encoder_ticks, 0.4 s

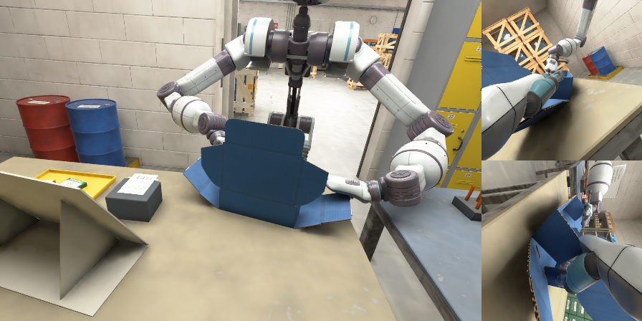R joints 59 51 -55 114 42 -31 -49, 722 -116 52, 80 1 -60, -1 100 1, 0, tips 22 48 152, 31 65 155, 6 65 154. L joints 62 49 -50 87 125 -65 -86, 656 175 9, -2 -49 -87, 4 87 -49, 36, tips 72 -128 92, 37 -180 117, 6 -189 126. Torso joints 460. Base. Camera 1394 99 498, -87 -23 -44, -28 96 6
2722,2628,1427,3349,2528,1692,1488,0,22,48,152,31,65,155,6,65,154,2755,2610,1479,3037,3474,1311,1074,36,72,-128,92,37,-180,117,6,-189,126,460,0,0,2048

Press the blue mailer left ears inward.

2726,2627,1422,3343,2537,1691,1484,0,32,78,138,28,41,144,6,57,150,2787,2556,1474,2948,3452,1280,1058,34,72,-128,91,38,-176,121,6,-190,126,459,0,0,2048
